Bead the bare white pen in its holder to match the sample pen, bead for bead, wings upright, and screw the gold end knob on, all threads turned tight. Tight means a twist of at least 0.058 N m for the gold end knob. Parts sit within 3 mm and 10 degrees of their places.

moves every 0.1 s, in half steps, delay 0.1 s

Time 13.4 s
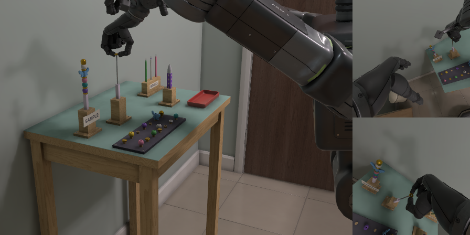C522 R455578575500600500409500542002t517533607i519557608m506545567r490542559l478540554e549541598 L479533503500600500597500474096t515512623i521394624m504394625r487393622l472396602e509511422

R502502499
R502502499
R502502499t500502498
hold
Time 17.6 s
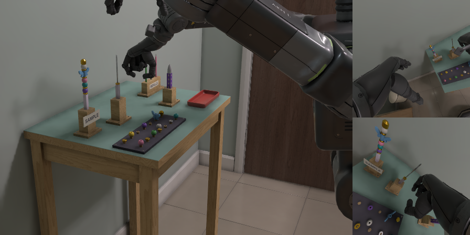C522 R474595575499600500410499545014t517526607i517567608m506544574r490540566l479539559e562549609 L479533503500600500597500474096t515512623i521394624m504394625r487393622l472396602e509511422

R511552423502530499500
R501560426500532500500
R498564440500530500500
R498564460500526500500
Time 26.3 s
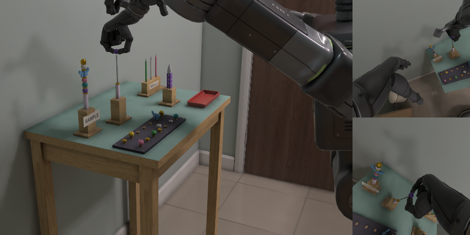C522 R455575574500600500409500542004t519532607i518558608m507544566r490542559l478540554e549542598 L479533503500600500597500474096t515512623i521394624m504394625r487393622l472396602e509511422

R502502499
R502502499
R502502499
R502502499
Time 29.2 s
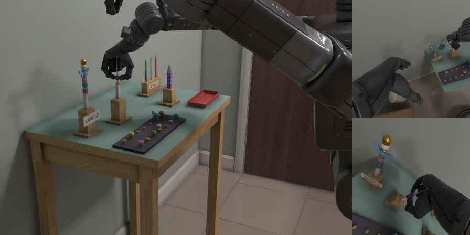C522 R455596574500600500409500542007t518530607i518561608m507544566r490542559l478540554e549551600 L479533503500600500597500474096t515512623i521394624m504394625r487393622l472396602e509511422

Rt499497500m500500505r500499504l500500503
Rt499499499m500500506r500499504l500500503
Rm500500505r500498503
Rt500500499r500499503l500500502
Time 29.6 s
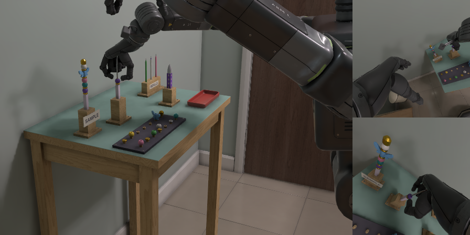C522 R455595574500600500409500542014t517526607i518568608m507544572r490541563l478540557e549551600 L479533503500600500597500474096t515512623i521394624m504394625r487393622l472396602e509511422

hold
R503496505
R509494516l501499502
R516492526
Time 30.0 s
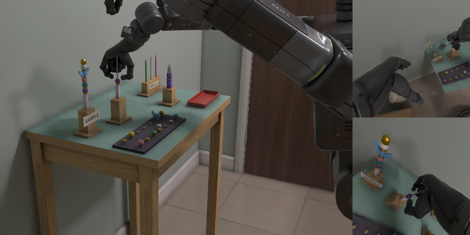C522 R456595575500600500409500542014t517526606i517568608m507544574r490540566l478540558e549551600 L479533503500600500597500474096t515512623i521394624m504394625r487393622l472396602e509511422

R522490534l501499501
R529490526
R538494512
R550496491
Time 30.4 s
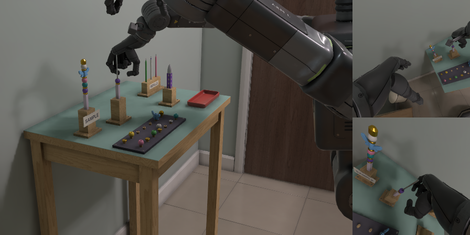C522 R460594581500600500409500542014t517526606i517568608m507544574r490540566l479539559e554550604 L479533503500600500597500474096t515512623i521394624m504394625r487393622l472396602e509511422

R561498476e535494524
R571504459500496500500e532492521
R577514442499492498500e527502517
R571528427499488498500e519512513
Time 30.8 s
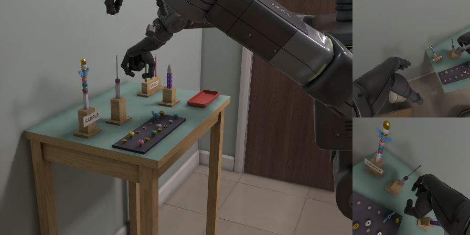C522 R473595575499600500408499540014t517526606i517568608m507544574r490540566l479539559e562549609 L479533503500600500597500474096t515512623i521394624m504394625r487393622l472396602e509511422

R555542419499482498500
R543552415502478499500
R535558416502476499500
R529562427499478498500
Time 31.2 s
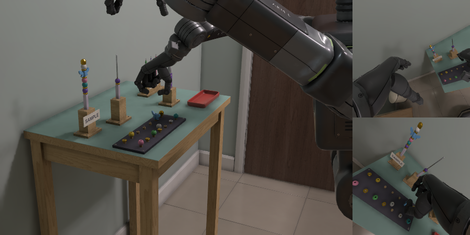C522 R485604559500600501404499528014t517526606i517568608m507544574r490540566l479539559e563553610 L479533503500600500597500474096t515512623i521394624m504394625r487393622l472396602e509511422

R523566446499482498500
R514560468498486501500
R507550483
R504534492
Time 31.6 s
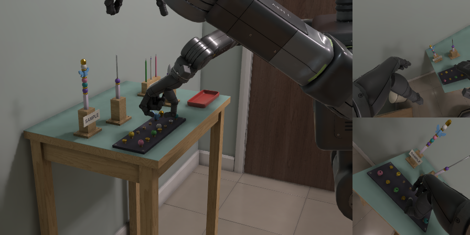C522 R488618549500600500401500516014t517526606i517568608m507544574r490540566l479539559e560560608 L479533503500600500597500474096t515512623i521394624m504394625r487393622l472396602e509511422

R502520496
R502508499500500500500
hold
hold
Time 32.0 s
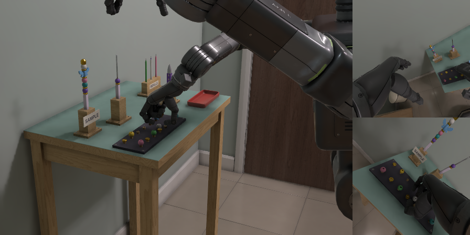C522 R489622548500600500401500515014t517526606i517568608m507544574r490540566l479539559e560563608 L479533503500600500597500474096t515512623i521394624m504394625r487393622l472396602e509511422

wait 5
R502500499t500501500i500499500
R502504499
R502508499
R502508499
R502508499
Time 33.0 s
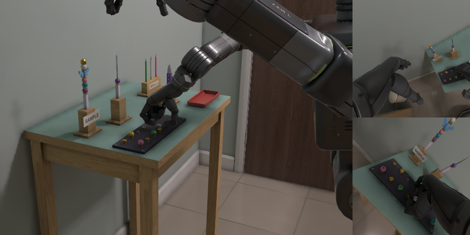C522 R489623548500600500401500516013t517527606i517567608m507544574r490540566l479539559e560563608 L479533503500600500597500474096t515512623i521394624m504394625r487393622l472396602e509511422

R502508499
R500508497
R500508497
R502508499
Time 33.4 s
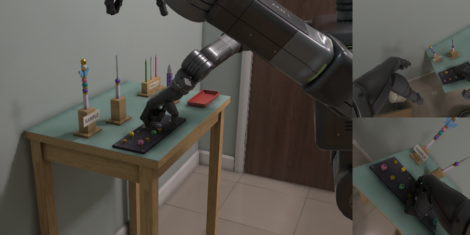C522 R489625548500600500401500516013t517527606i517567608m507544574r490540566l479539559e560564608 L479533503500600500597500474096t515512623i521394624m504394625r487393622l472396602e509511422

R502508499
R502506499
R502504499
R502502499
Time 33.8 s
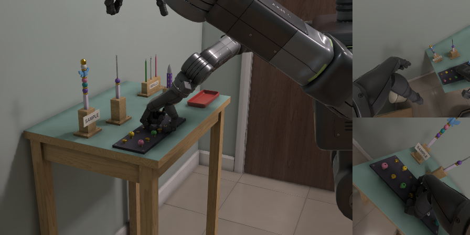C522 R489627548500600500401500515013t517527606i517567608m507544574r490540566l479539559e560565608 L479533503500600500597500474096t515512623i521394624m504394625r487393622l472396602e509511422

R502502499
hold
R502498499
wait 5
Rt500501500i500498500
Rt500504500i500495500
Rt500504500
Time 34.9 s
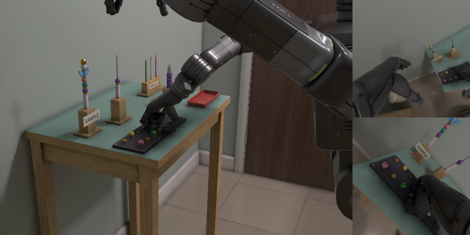C522 R489628548500600500401500515012t517527606i518566608m507544574r490540566l479539559e560566608 L479533503500600500597500474096t515512623i521394624m504394625r487393622l472396602e509511422

Rt500504500i501495500
Ri501495500
Rt500502500i501495500
Rt500502500i500495500
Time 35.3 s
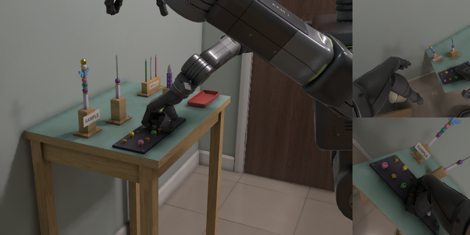C522 R489628548500600500401500516005t517532606i519559608m507544574r490540566l479539559e560566608 L479533503500600500597500474096t515512623i521394624m504394625r487393622l472396602e509511422

Rt500503500i500495500
Rt500500499i500499499
Rt500502498i500498498m500500498r500501498l500500498
Rm500500497r500500497
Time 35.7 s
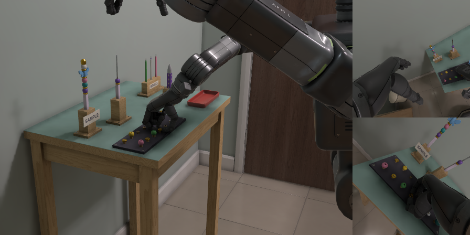C522 R489628548500600500401500516003t517532607i518557608m507544574r490540566l479539559e560565608 L479533503500600500597500474096t515512623i521394624m504394625r487393622l472396602e509511422

Rt501504499i501497499m500500497l500500497
Rm500500497r500500497
Rt500502499m500500497r500500497l501500498
Rm500500497l500501498
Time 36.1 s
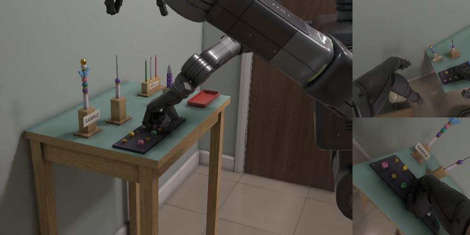C522 R489628548500600500401500516002t518533606i519557608m507544570r490540562l479539556e560566608 L479533503500600500597500474096t515512623i521394624m504394625r487393622l472396602e509511422

Ri500496499m500500497r499501498
hold
hold
R502496499
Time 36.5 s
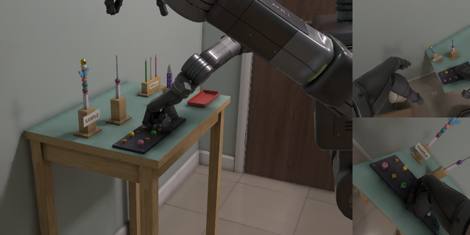C522 R489628548500600500401500515001t518534606i518557608m507544567r490541560l478540555e560566608 L479533503500600500597500474096t515512623i521394624m504394625r487393622l472396602e509511422

R502490499
R502482499
R502472499
R500458500i501496497r500501499l500501499
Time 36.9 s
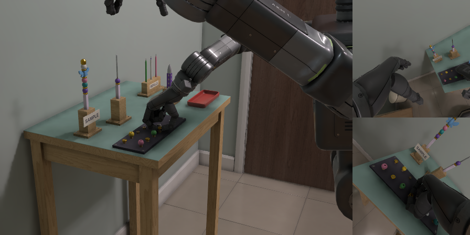C522 R489626548500600500401500516002t518534606i518557608m507544567r490541560l478540555e560565608 L479533503500600500597500474096t515512623i521394624m504394625r487393622l472396602e509511422

R497444502
R489430508500504500500
R480416517502508499500
R470406524502512499500
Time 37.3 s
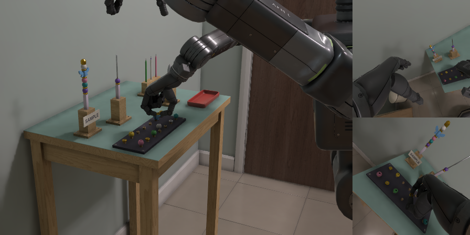C522 R487614550500600500402500517001t518534606i519557608m507544567r490542559l478541554e560560608 L479533503500600500597500474096t515512623i521394624m504394625r487393622l472396602e509511422

R465400530500514500500
R462400532500514500500
R460396534500514500500
R460398534500514500500
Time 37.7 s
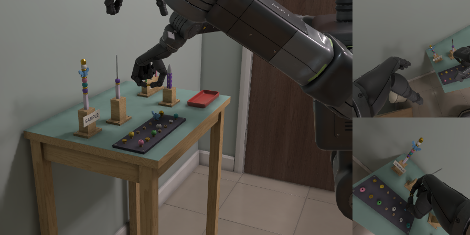C522 R479593556500600500404500527001t518534606i519557608m507544567r490542559l478541554e559551607 L479533503500600500597500474096t515512623i521394624m504394625r487393622l472396602e509511422

R457400536500514500500
R449412539503514500500
R439424546503514500500
R437454545500512500500
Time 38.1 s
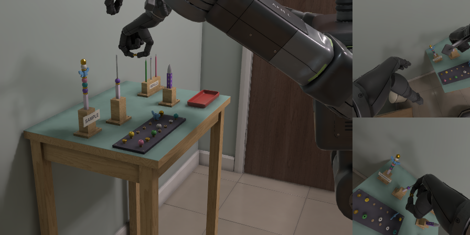C522 R469574565500600500407500537001t518534606i519557608m507544567r490542559l478541554e555542603 L479533503500600500597500474096t515512623i521394624m504394625r487393622l472396602e509511422

R439480542501508502500
R450500533501504502500
R466510524
R482512513
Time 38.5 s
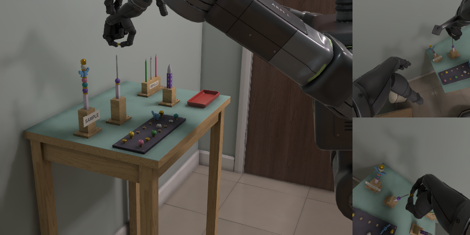C522 R457570573501600500409501541001t518534606i519557608m507544567r490542559l478541554e549539597 L479533503500600500597500474096t515512623i521394624m504394625r487393622l472396602e509511422

R493508505
hold
hold
hold
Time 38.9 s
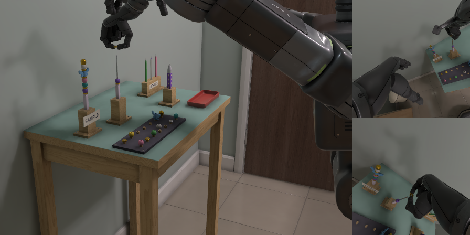C522 R455572574500600500409500541001t518534606i519557608m507544567r490542559l478541554e548540597 L479533503500600500597500474096t515512623i521394624m504394625r487393622l472396602e509511422

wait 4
R502500499
R502504499
R502508499
R503508498
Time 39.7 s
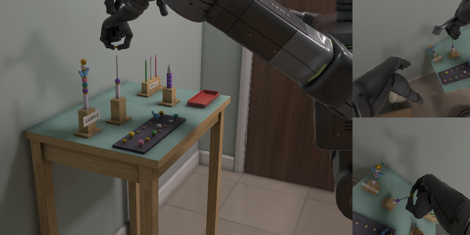C522 R455573574500600500409500541001t518534606i519557608m507544567r490542559l478541554e548541597 L479533503500600500597500474096t515512623i521394624m504394625r487393622l472396602e509511422

R504510499
R503510500
R502508499
R502508499
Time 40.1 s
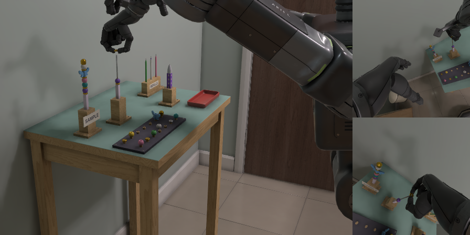C522 R455575574500600500409500541001t518534606i519557608m507544567r490542559l478541554e548542598 L479533503500600500597500474096t515512623i521394624m504394625r487393622l472396602e509511422

R502508499
R502506499
hold
R502502499
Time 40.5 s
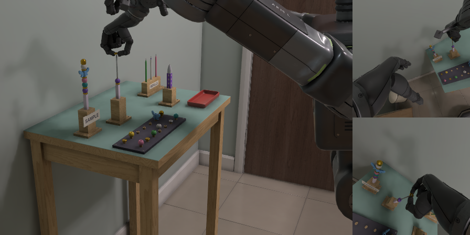C522 R455577574500600500409500541001t518534606i519557608m507544567r490542559l478541554e548543598 L479533503500600500597500474096t515512623i521394624m504394625r487393622l472396602e509511422

hold
R503502498
R503502498
R502502499
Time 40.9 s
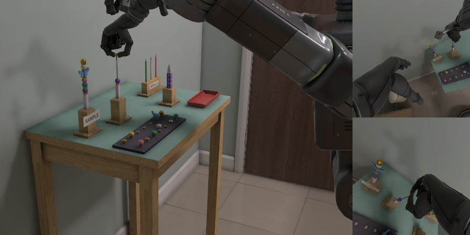C522 R455578574500600500409500541001t518534606i519557608m507544567r490542559l478541554e549543598 L479533503500600500597500474096t515512623i521394624m504394625r487393622l472396602e509511422

R502500499
R502500499
hold
hold
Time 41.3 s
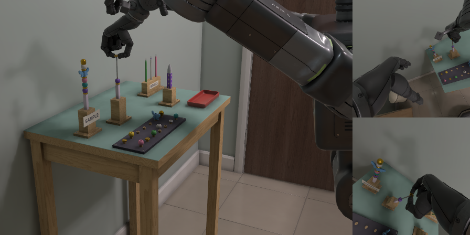C522 R455579574500600500409500541001t518534606i519557608m507544567r490542559l478541554e549544598 L479533503500600500597500474096t515512623i521394624m504394625r487393622l472396602e509511422

hold
R502508499
R502522499
R502538499
R502550499
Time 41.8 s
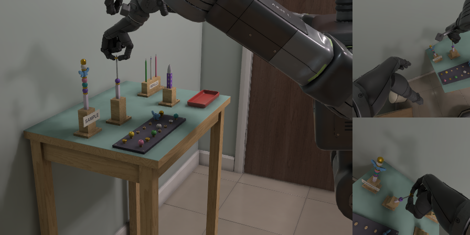C522 R455582574500600500409500541001t518534606i519557608m507544567r490542559l478541554e549545598 L479533503500600500597500474096t515512623i521394624m504394625r487393622l472396602e509511422

R503552498
R503544498
R502530499
R502516499
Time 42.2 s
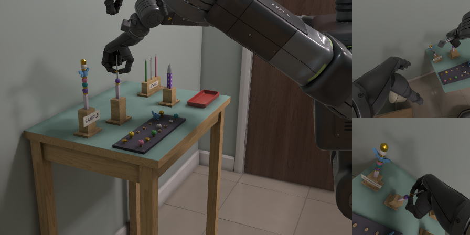C522 R455592574500600500409500541001t518534606i519557608m507544567r490542559l478541554e549550599 L479533503500600500597500474096t515512623i521394624m504394625r487393622l472396602e509511422

R503506498
hold
R500498497
hold
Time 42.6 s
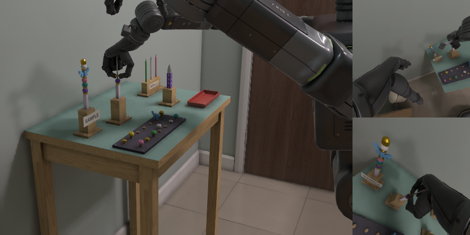C522 R455595574500600500409500541001t518534606i519557608m507544567r490542559l478541554e549551600 L479533503500600500597500474096t515512623i521394624m504394625r487393622l472396602e509511422

Rt500501500
Ri500499500
Rt500499500i500501500
Rt500499499
